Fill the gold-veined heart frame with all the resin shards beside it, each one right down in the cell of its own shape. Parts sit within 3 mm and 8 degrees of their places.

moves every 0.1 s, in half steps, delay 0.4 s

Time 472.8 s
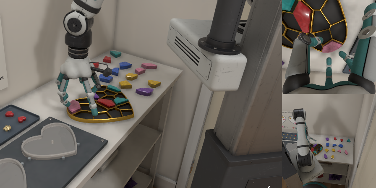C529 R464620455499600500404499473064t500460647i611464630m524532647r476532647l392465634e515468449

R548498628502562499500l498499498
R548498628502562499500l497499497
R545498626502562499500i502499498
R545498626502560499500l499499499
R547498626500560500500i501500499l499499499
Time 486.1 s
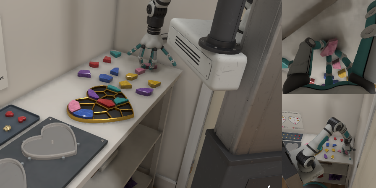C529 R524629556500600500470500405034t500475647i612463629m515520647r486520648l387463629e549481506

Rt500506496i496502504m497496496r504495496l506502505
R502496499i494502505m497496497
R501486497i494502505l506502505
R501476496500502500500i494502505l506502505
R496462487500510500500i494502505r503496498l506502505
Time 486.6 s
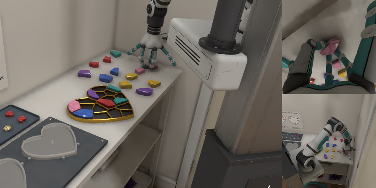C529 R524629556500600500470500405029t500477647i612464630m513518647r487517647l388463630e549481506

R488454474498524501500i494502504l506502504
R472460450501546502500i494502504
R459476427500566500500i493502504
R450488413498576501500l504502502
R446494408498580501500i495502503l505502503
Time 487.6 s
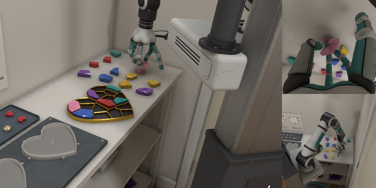C529 R511619533500600500416500446029t500477647i595469642m513518646r487517647l404469642e541468491

R448498407498578501500
R449496409498578501500
R450496413501574502500
R454498418503570501500
R455498422502566499500
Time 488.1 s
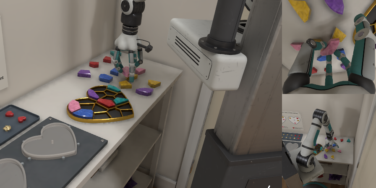C529 R496619508500600501402500517029t500477647i594470643m513518646r487517647l406469643e530465478

R459500427504562499500
R462500432508556500500
R463500434510554499500
R463502434510556499500
R465506435513556500500
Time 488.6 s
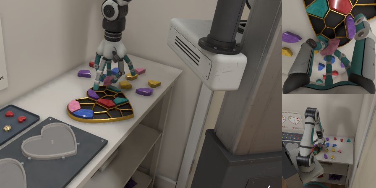C529 R483619486501600502432499574029t500477647i594470643m513518646r487517647l406469643e522465464

R467508439513556500500
R474506449511546501500
R481504464509534501500
R490502482505520503500
hold
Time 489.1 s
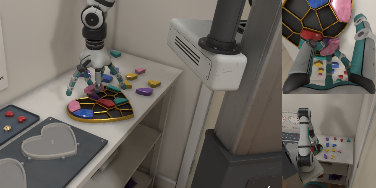C529 R473621469506599511477490597029t500477647i594470643m513518646r487517647l406469643e515468450

R502498499
R502498499500500500500
hold
hold
R503500501504498505500
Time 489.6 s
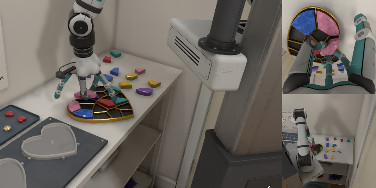C529 R469622462508599515499485599029t500477647i594470643m513518646r487517647l406469643e513470446

R504502501505496511500
R506506498504496511500
R503512497502498508500
R504516499501500504500
R502516499
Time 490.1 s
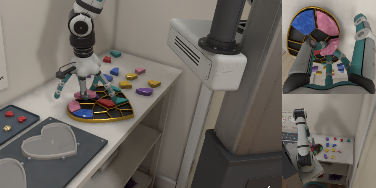C529 R469622463505598517498483599029t500477647i594470643m513518646r487517647l406469643e513470445

R502510499
hold
hold
Rt500505498m499496499r502496498l501500500
R503498501500502500500t500502499m499498499r501498499
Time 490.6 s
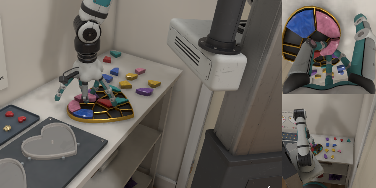C529 R469626462501598518498482598029t500477647i594470643m513518646r487517647l406469643e511472445

Rt500499500m500501500r500501500l499500500
R502498499l499500500
Rt500499500m500501500r499501500
Rm501501500r499501500
Rt500498500m502502500r498502500
Rt500495500i504498498m504505500r496506500l496499497
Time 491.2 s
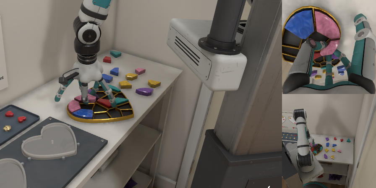C529 R469626463501598518499482598031t500476647i594470643m513519647r487518647l406469643e511472445

R502496499t500491500i511496493m506507500r494508500l489496493
R503494501t500491500i514495490m506507500r494508500l487496491
R506490505498500501500t500494500i512496491l488496491
R512482511494498502500i509497493m502503500
R526472532490494501500i506498495l492497493
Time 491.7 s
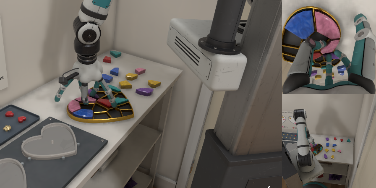C529 R469626462501598518499482598038t500472647i596469642m516522647r484521647l404469642e512472445

R542466554485492498500
R560474578481490500500
R573486595481488500500l497499497
R580496603487486500500
R579502601494486500500
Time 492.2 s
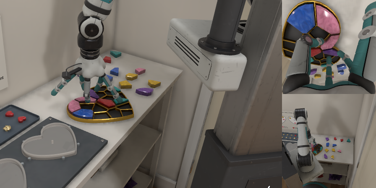C529 R473622467500599513496487599054t500464647i611464630m521528647r479528647l391465633e517466452

R574508590497488499500l498500498
R563510577499488498500
R546508555
R529504533502494499500l497499497
R513502515
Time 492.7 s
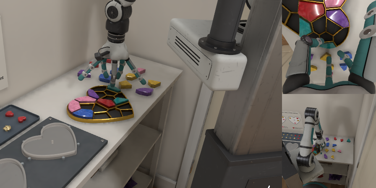C529 R492620492499600500485499599054t500464647i612464630m521528647r479528647l389464631e528464472

hold
R502498499
Rl498499498
R502500499t500503500m499499500r502498500l499499499
R501514497t500506500m497496500r504495500
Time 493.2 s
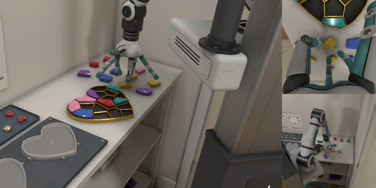C529 R500622503500600500480500598054t500464647i612464630m521528647r479528647l388464630e531465478

R501528497
R503532497t500506500m497496500r504495500
R504528499t500506500m497496500r504495500
Rt500506500m497496500r504495500
R502502499t500506500m497496500r504495500
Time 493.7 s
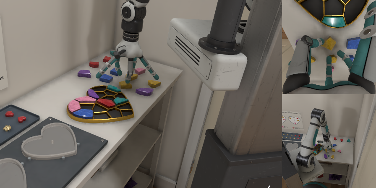C529 R500624503500600501480499598048t500468647i612464630m519526647r481526647l387463629e530467479

Rt500506500m497496500r504494500
Rt500503498m499498499r502497498
R501500497498500501500t500505496i497501503m497496497r503495496l502501502
Rt500506496i494502505m496495497r504495496l505502505
R504498499500500500500l507503506
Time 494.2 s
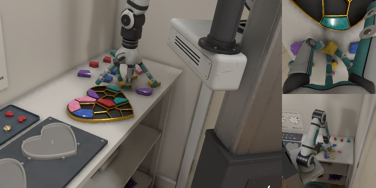C529 R500629503500600501480499598035t500476648i612464630m516522647r486520648l387463629e528470481

Ri494502505m497496498r503496498l507502506
Ri494502505l506502505
R502496499i494502505l506502504
R502488499i494502504l503501502
R499478498500498500500
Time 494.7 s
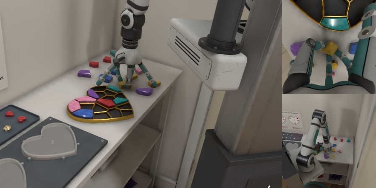C529 R501629503500600500480500598033t500476646i607465634m516521646r486519647l393465634e528470481

R494462487500492500500i496501502l504501502
R485454471500480500500i496501503
R471462446500462500500i495502503l505502503
R457478423500446500500i496501502l505502503
R445490402501434502500i499500500
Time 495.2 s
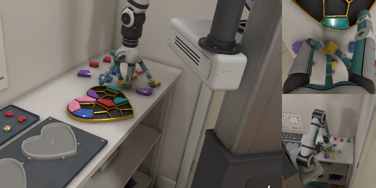C529 R500626503500600500479500598033t500476646i599468640m516521646r486519647l398467638e529467479

R437498390503428503500i499500500
R434502387504426505500
R436504388507426508500
R443506398507430508500
R453510410509438508500
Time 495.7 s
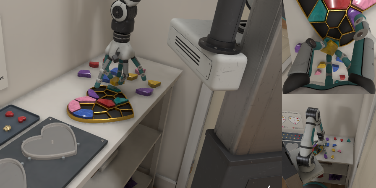C529 R489619484500600501438499578033t500476646i594469643m516521646r486519647l406469643e524463463

R466510437506456506500
R479506460504472505500
R491500484
hold
R502498499
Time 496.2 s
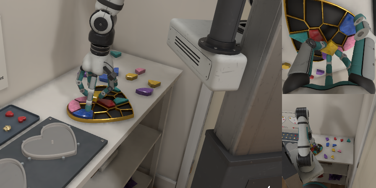C529 R474622457492599506404491526033t500476646i593469643m516521646r486519647l406470643e516465446

hold
R502500499
R502506499
R502510499
R502514499501498502500
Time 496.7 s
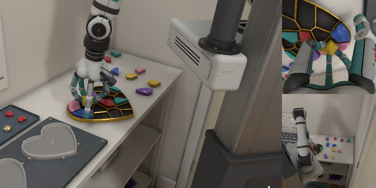C529 R471622454490599506402489519033t500476646i593469643m516521646r486519647l406470643e516465445

R502514499
R504508499
hold
hold
hold
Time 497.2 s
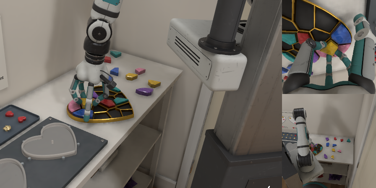C529 R471625454489599506402488518033t500476646i593469643m516521646r486519647l406470643e514468445

R501500502500502500500t500504499m497497499r503498499
Rt500501500m499499500r501499500
Rt500499500m500501500r499500500
Rm500501500r499501500
R502498499m501501500
Rt500499500m501501500r499502500
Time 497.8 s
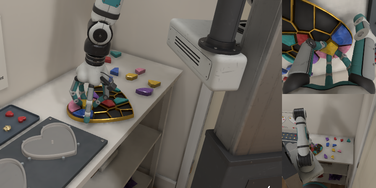C529 R471626454489599506402488519033t500476647i593470643m516521647r487519647l406470643e514468445

Rt500497500m502503500r498503500
Rt500493500i506498496m504507500r494508500l494498496
R502496499i512496493m505507500l488496492
R503496501i512496492m504507500l486495490
R504490505499500498500i511497492m503505500r499502500l487496491
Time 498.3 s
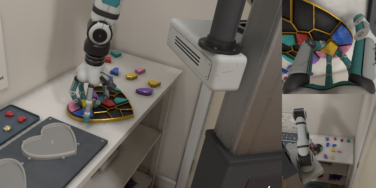C529 R471626454489599506402488519036t500474647i593469643m517522647r486520647l406470643e514468445

R505482515499498496500i508497493m499500500r500499500l492497493
R510472539496494493500i507498494m498497500l495498496
R516468566495492491500
R521476594495488489500l498500498
R524488612495486489500
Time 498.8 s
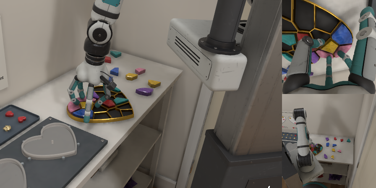C529 R472625455490599506402489519053t500467647i607465634m521530646r480527647l391465633e515467446

R526494620495486491500
R527496621498486494500l496499497
R529498623501486497500l496498496
R529500623502486499500
R529500621502486499500l499499499
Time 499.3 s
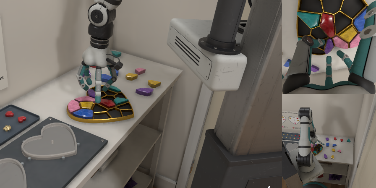C529 R476619477498600500400498509049t500467647i612464630m519527646r481526647l390465632e521466462

R528502619502486499500
R527506607502486499500
R524510591502488499500
R516508566502492499500
R510506539
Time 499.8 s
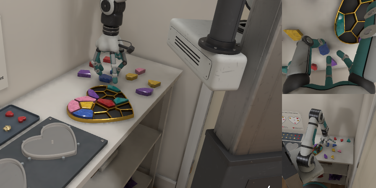C529 R483620510500600499400500496049t500467647i612464630m519527646r481526647l387463628e527471480

R505502517503498501500
hold
hold
hold
R501514497t500503500m499499500r501499500
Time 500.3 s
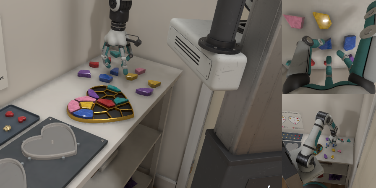C529 R487622529501600500401501488049t500467647i612464630m519527646r481526647l387463629e530476488

R501528496500502500500t500506500m498496500r503496500
R501532496
R501526497t500506500m497496500r503496500
R504514499t500506500m497497500r503496500
R504504499t500506500m497497500r503496500
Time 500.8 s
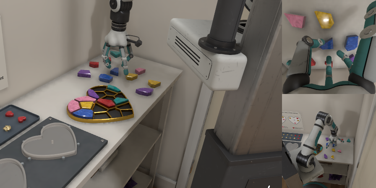C529 R487624529500600500401500488048t500469647i612464630m519526646r481526647l387463629e529478489

Rt500506500m497496500r504496500
Rt500506500m497496500r504496500
Rt500501499m497496500r501499499
Rt500500499m497496500
R502496499t500505498m499498499r503496498
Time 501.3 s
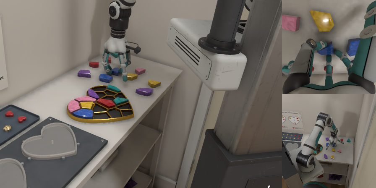C529 R487629529500600500401500489032t500478647i612464630m515521646r485520647l387463629e528481490

R502488499t500510496i496501504m498497497r505494497l503501503
R501476497501498502500t500508497i494502505m499499498r504495498l506502505
R505462488501488502500m499498498r503495498l506502505
R508454472500476500500t500505498i495502504m498497499l505502504
R514462450500452500500i494502505r503494498l506502504
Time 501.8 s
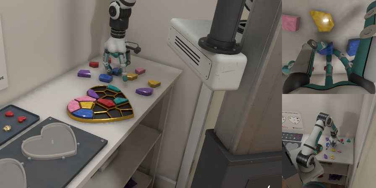C529 R487629529500600500401500489028t500479647i612464630m513518647r486519647l387463629e528480490

R519478427500428500500i494502504l506502505
R524492409500414500500t500506497l506502504
R525496398500408500500t500507497i497501502m497497498r503493497l506502504
R526498394500404500500i496501503m497496498r504493497l504501502
R528498393500402500500i495501503l505502503
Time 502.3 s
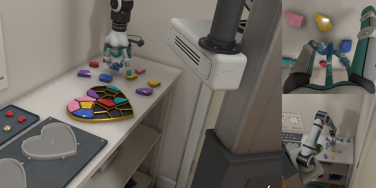C529 R489620521499600501407500463028t500480647i604466637m513518647r486520647l396466636e530470483

R527498391502404499500
R527498397504408499500
R520498423506432498500i498501501l503501501
R512500452504458501500
R509500468504472501500
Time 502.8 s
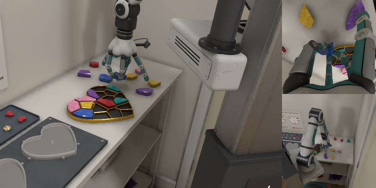C529 R496620494499600501469501405028t500481647i597468641m513518646r486519648l403468641e529462471

R510502470504474501500
R509500468504474501500
R509500468504472501500
R511500469506472498500
R510502472506474498500
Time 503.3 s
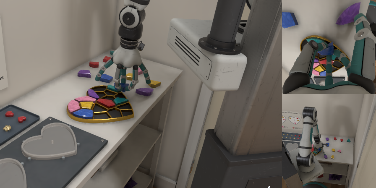C529 R499620478498600505519506402028t500481647i594469643m513518646r486519648l407470643e526459462

R508504472506476500500
R509504474506476500500
R509504474506476498500
R509504474506474498500
R509504474506474500500
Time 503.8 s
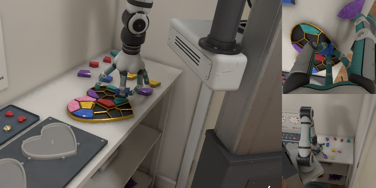C529 R501620470497599510543510410028t500481647i594469643m513518646r486519648l407470643e525459456

R509504474506474500500
R508504472508474498500
R506504479506480498500
R505502490
hold
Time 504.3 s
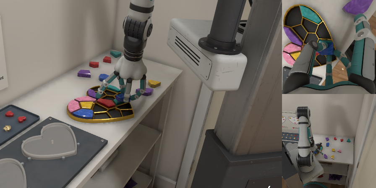C529 R503622464495599514562514423028t500481647i594469643m513518646r486519648l407470643e522459450

R502498499500500500500
R502498499
hold
hold
hold
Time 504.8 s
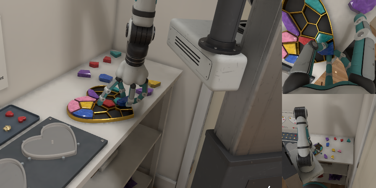C529 R504622460495598517571516431028t500481647i594469643m513518646r486519648l407470643e521460447

hold
R504500501
hold
R504500501
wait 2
R504506499500496500500
